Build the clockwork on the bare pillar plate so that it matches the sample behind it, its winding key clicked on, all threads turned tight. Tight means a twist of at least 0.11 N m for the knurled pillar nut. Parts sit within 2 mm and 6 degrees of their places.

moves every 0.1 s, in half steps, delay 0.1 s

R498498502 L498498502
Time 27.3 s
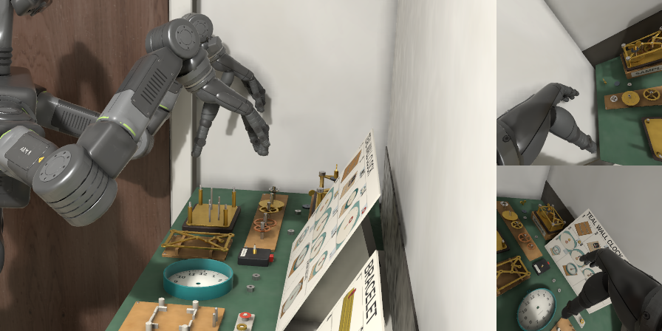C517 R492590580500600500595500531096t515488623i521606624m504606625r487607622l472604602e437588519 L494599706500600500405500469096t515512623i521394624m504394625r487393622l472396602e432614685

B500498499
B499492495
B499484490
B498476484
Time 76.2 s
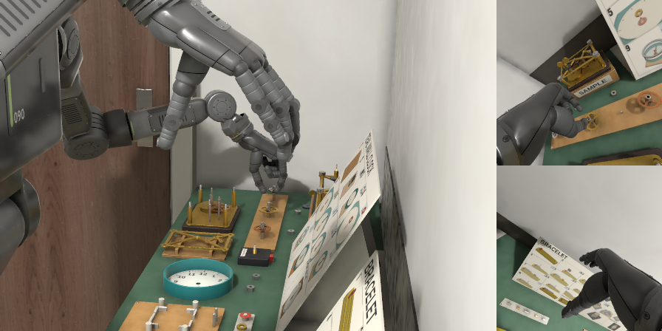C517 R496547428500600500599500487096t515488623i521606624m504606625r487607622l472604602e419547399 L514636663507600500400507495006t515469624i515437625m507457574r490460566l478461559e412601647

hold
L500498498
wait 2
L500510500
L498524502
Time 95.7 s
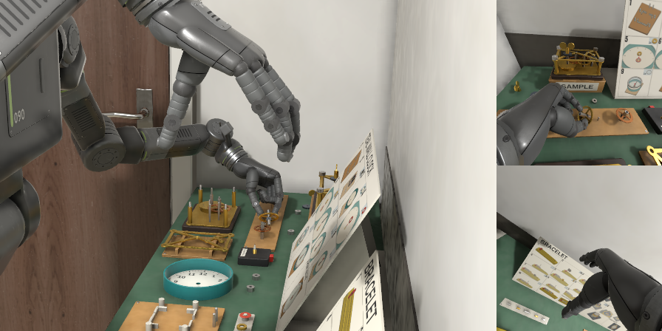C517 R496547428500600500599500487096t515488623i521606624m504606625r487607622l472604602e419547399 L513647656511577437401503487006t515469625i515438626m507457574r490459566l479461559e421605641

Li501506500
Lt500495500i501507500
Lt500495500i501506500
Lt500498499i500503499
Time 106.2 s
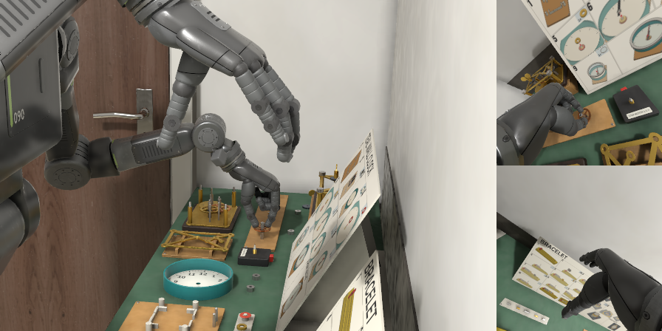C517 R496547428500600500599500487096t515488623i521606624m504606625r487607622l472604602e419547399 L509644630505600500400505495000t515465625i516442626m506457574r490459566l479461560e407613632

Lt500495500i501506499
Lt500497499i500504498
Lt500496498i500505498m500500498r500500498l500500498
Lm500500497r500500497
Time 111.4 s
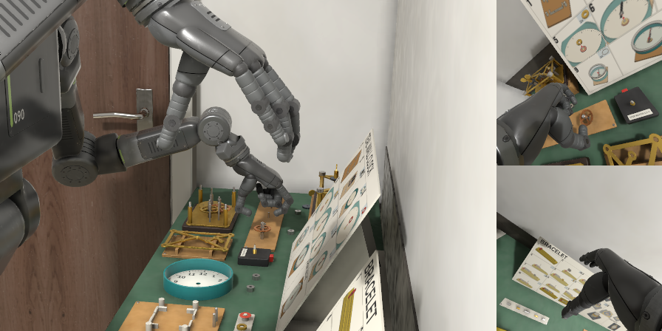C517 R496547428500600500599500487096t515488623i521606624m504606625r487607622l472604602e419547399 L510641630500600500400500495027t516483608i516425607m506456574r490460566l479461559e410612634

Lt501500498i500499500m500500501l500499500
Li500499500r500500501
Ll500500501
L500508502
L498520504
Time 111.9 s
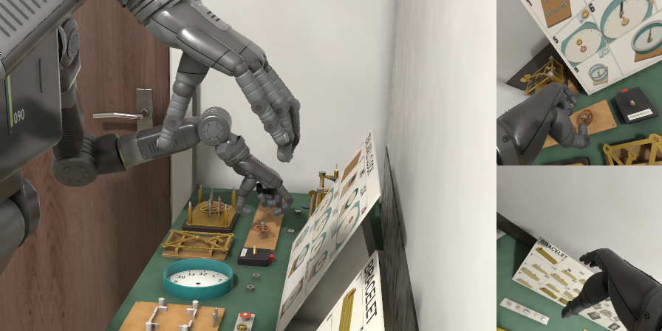C517 R496547428500600500599500487096t515488623i521606624m504606625r487607622l472604602e419547399 L510642630500600500400500495027t517482606i516424607m506456575r490460566l479461560e410612634

L498532504
L498536502
L500530500
L500524500
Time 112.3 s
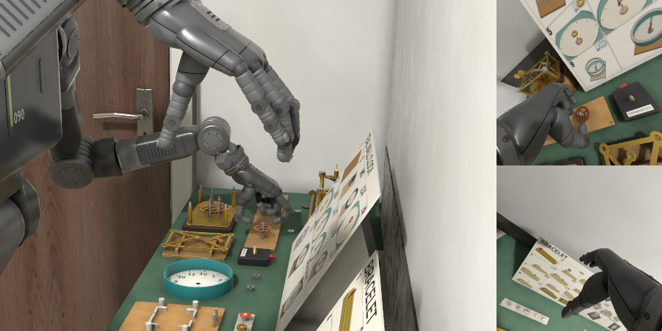C517 R496547428500600500599500487096t515488623i521606624m504606625r487607622l472604602e419547399 L509648631500600500400500495027t517482606i516424607m506456575r490460566l478461560e409613632

L500514500
hold
hold
hold
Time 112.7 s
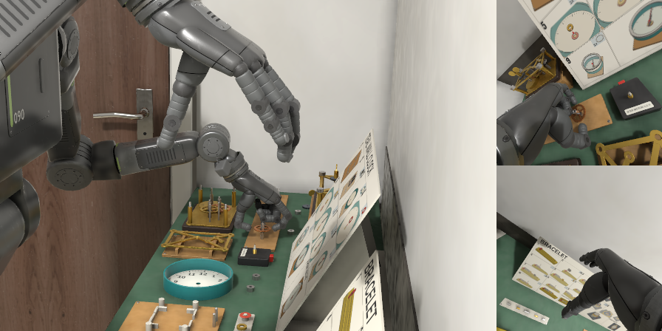C517 R496547428500600500599500487096t515488623i521606624m504606625r487607622l472604602e419547399 L509650631500600500400500495027t517482606i516424607m506456575r490460566l478461560e408613632

Lt500497500i500503500
L502498500t500495500i500505500
hold
Li500505500
Lt500498500i500505500
Li500500501
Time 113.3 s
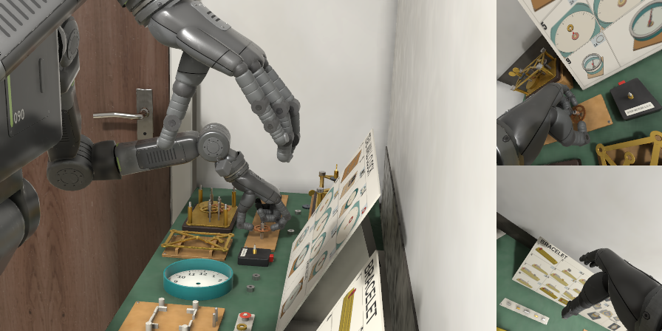C517 R496547428500600500599500487096t515488623i521606624m504606625r487607622l472604602e419547399 L510650631500600500400500495020t517478606i517429607m506456575r490460566l478461560e409613632

L500500502t500502500i500501500
Lt500499499i500502499m500500499r500500499l500500499
Lt500498499i501505498m500500497r500500497l501500497
hold
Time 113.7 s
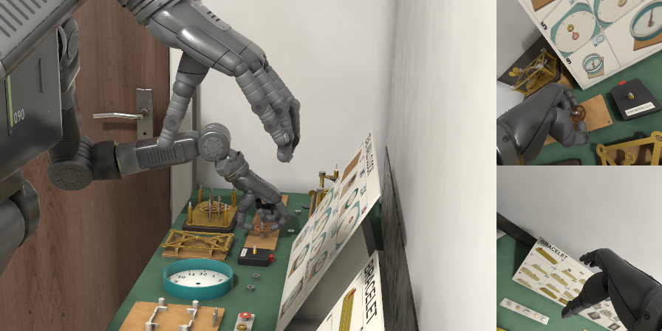C517 R496547428500600500599500487096t515488623i521606624m504606625r487607622l472604602e419547399 L510650631500600500400500495019t516478606i517430608m506456574r490460566l478461560e409613632

Lt501497500m500500497r500500497
Lm500500497r500500497l501500497
Li500504499m500500497r500500497
Lt500497499m500500497r500500497
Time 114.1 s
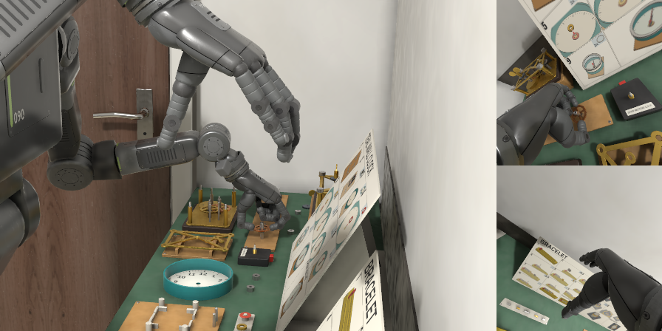C517 R496547428500600500599500487096t515488623i521606624m504606625r487607622l472604602e419547399 L510650631500600500400500495018t517477606i517431607m506456571r490460563l479461557e409613632

L500500500m500500497r500500497l500499498
L500494500
L500488500m500500497r500499498
L500478500l500499499
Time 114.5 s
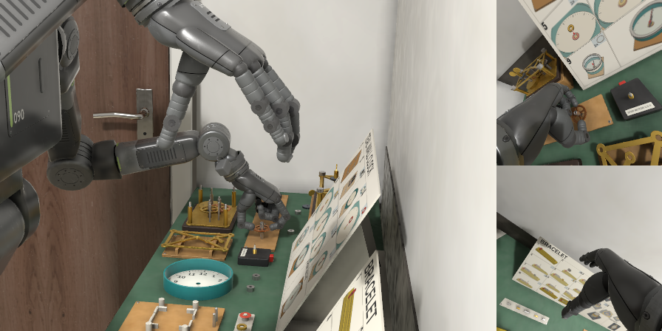C517 R496547428500600500599500487096t515488623i521606624m504606625r487607622l472604602e419547399 L510649631500600500400500495017t517476606i517431607m506456567r491460559l479460554e409613632

L500470500
L500470500m500499499r499499499l500499499
L500476502
hold
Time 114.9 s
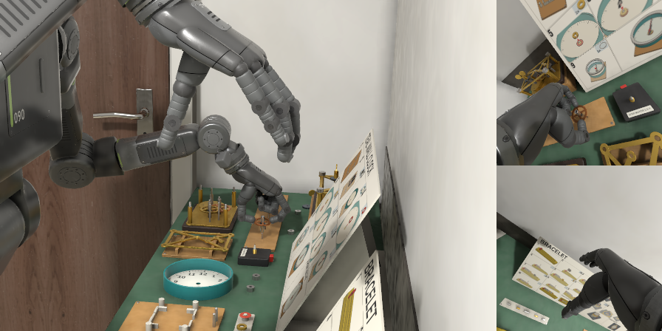C517 R496547428500600500599500487096t515488623i521606624m504606625r487607622l472604602e419547399 L510645631500600500400500495017t517476606i517431607m506456565r490459558l479459553e409612633

hold
hold
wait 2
L500490500
L498482500500502500500
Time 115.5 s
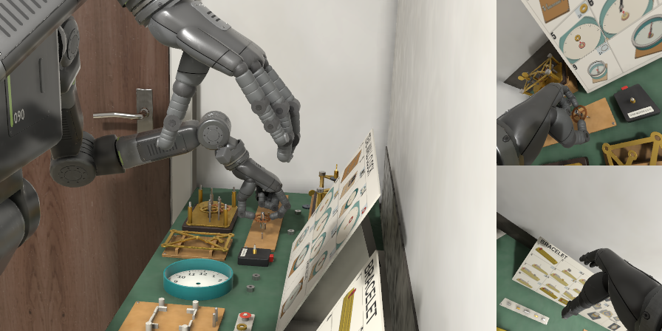C517 R496547428500600500599500487096t515488623i521606624m504606625r487607622l472604602e419547399 L510644631500600500400500495017t517476606i517431607m506455565r490459558l479459552e410612634

L496470504
L491464509498504502500
L480460519498506502500
L470460528498508502500
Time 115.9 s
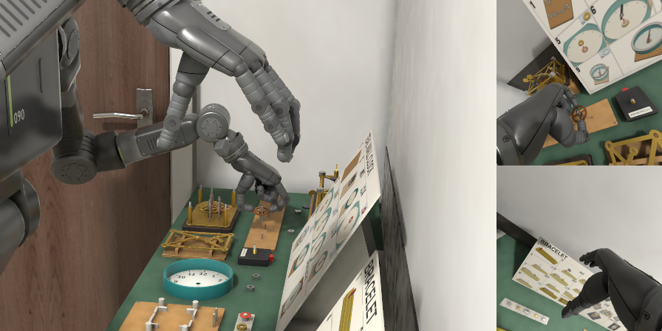C517 R496547428500600500599500487096t515488623i521606624m504606625r487607622l472604602e419547399 L509639631500600499400500497017t517476606i517431607m506455565r490459558l479459552e410610636

L455464541498510502500
L446468550498512502500
L433480559498512502500
L429488563496514502500
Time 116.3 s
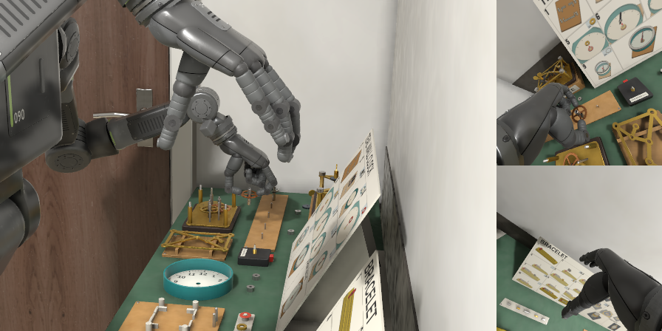C517 R496547428500600500599500488096t515488623i521606624m504606625r487607622l472604602e419547399 L499631640498600498400499504017t517476606i517431607m506455565r490459558l479459552e400604642

L433496557496512502500
L446500546498508502500e458490499
L466506529500504502500
L483510517
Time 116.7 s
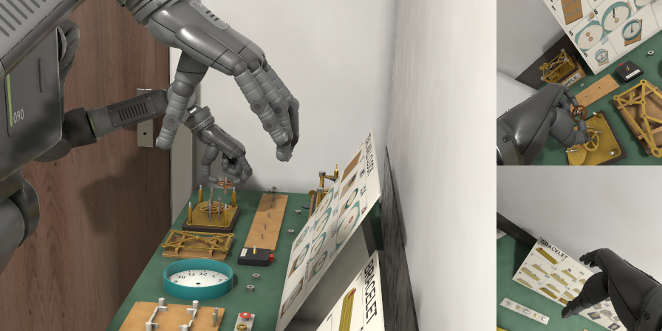C517 R496547428500600500599500487096t515488623i521606624m504606625r487607622l472604602e419547399 L488630649498600496401498511017t517476606i517431607m506455565r490459558l479459552e392602643

L495506508500502502500
L500502502
hold
hold
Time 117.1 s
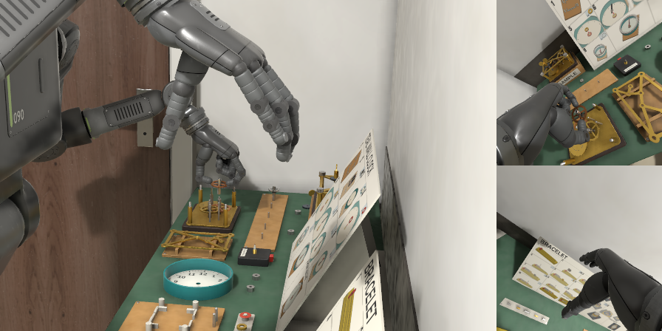C517 R496547428500600500599500487096t515488623i521606624m504606625r487607622l472604602e419547399 L485632652497600496401497512017t517476606i517431607m506455565r490459558l479459552e390601643

hold
hold
hold
L504498498
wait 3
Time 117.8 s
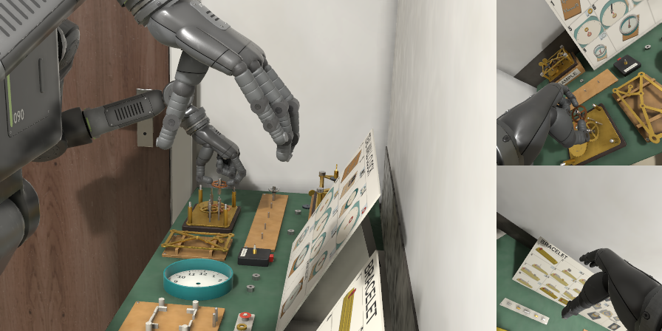C517 R496547428500600500599500487096t515488623i521606624m504606625r487607622l472604602e419547399 L486632651497600496401497512017t517476606i517431607m506455565r490459558l479459552e391601643

L500504500492500497500
L500510502486498497500
L498518502482498497500
L498522502484500497500
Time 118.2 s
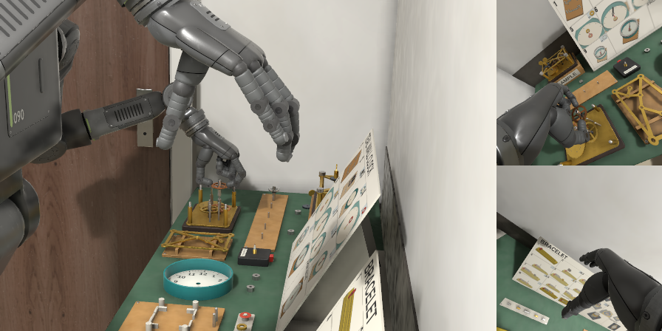C517 R496547428500600500599500487096t515488623i521606624m504606625r487607622l472604602e419547399 L486634651499599489401500511017t517476606i517431607m506455565r490459558l479459552e390603642

L498530500
L500534500496500500500
L502536498
L500536500
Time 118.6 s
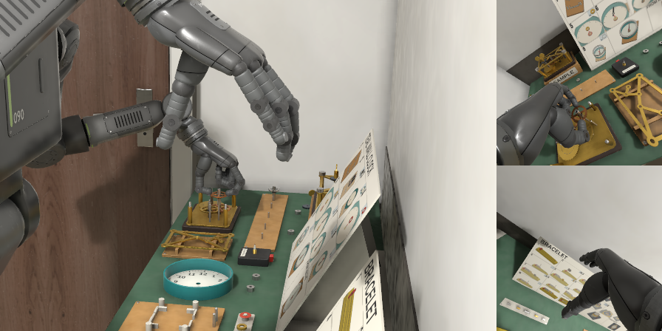C517 R496547428500600500599500487096t515488623i521606624m504606625r487607622l472604602e419547399 L485639651499599484401501512017t517476606i517431607m506455565r490459558l479459552e390604640

L500534498
L500532498
L502524498500492500500
L500518498500484500500
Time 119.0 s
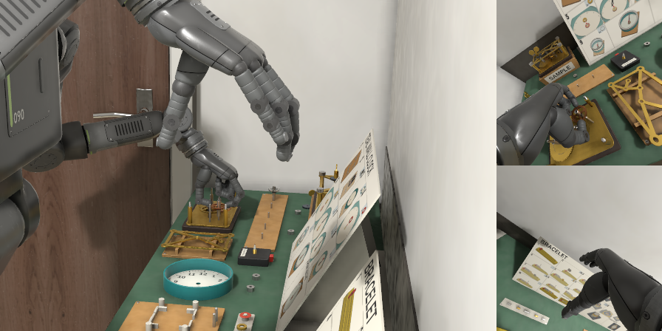C517 R496547428500600500599500487096t515488623i521606624m504606625r487607622l472604602e419547399 L485646651499599484401501510017t517476606i517431607m506455565r490459558l479459552e390606637

L500508498500478500500
L500502498500478500500
L500500498500484500500
hold
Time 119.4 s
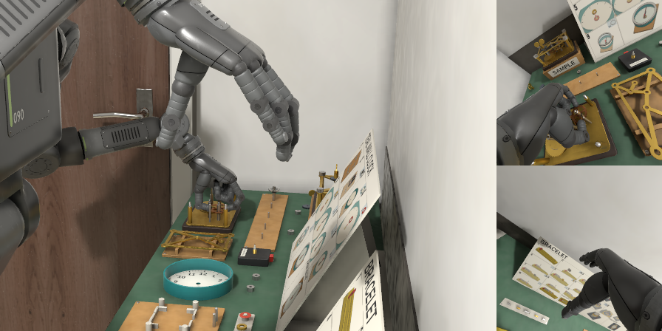C517 R496547428500600500599500487096t515488623i521606624m504606625r487607622l472604602e419547399 L485647651502599484400501497017t517476606i517431607m506455565r490459558l479459552e389608634

hold
Lt499499499i500503499r500499499
L502498498t500499500i500501500r500499500
Lt500501500i500499500r500501500
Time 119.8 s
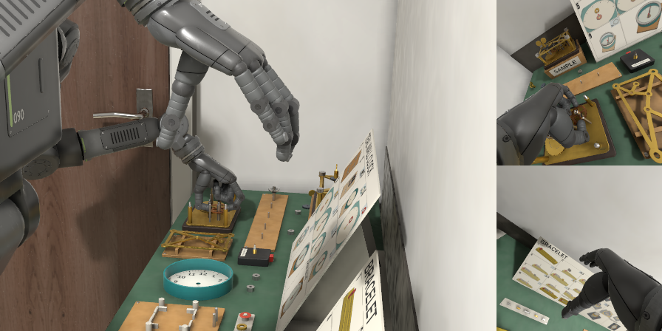C517 R496547428500600500599500487096t515488623i521606624m504606625r487607622l472604602e419547399 L485647651502599484400501496017t516476606i517431607m506455565r490458557l479459552e388608634

L502494498r500501500
L500482500t500503500i500498500
L502468502i500498500
L502450502
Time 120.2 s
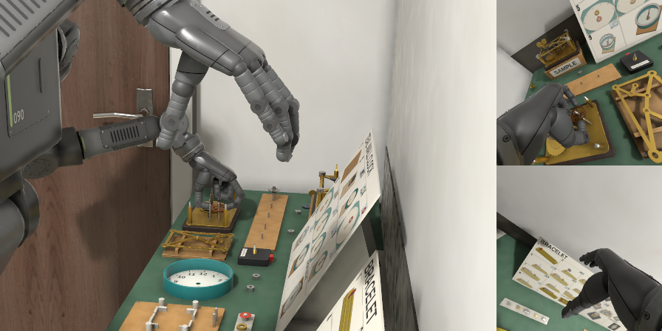C517 R496547428500600500599500487096t515488623i521606624m504606625r487607622l472604602e419547399 L485645651502599484400501496020t516477606i517430608m506455565r490459558l479459552e388608634

L507440509502500500500m500501504r500500502l500501502
L529450536504506500500i499499500m500500506r500499504
L553472568506510500500i500499500m500500506r500500505l500502505
L571490590508514501500m500500506
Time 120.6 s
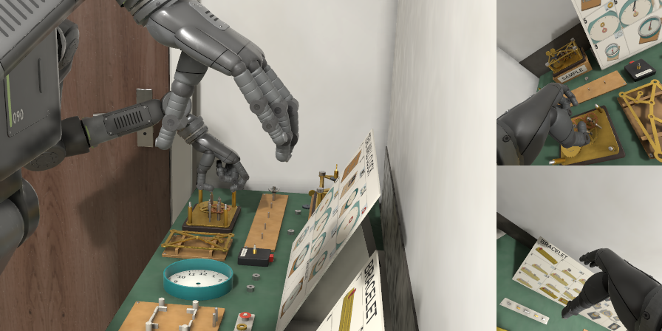C517 R495547428500600500599500487096t515488623i521606624m504606625r487607622l472604602e419547399 L488636655502599486400501499021t516479606i517428608m506456569r490459560l478460554e391605639

L577498596510516501500l501501504
L579500596512518499500r500500502
L577498594512518499500r500500502
L573500592512518499500m500500501r500500502l500500501
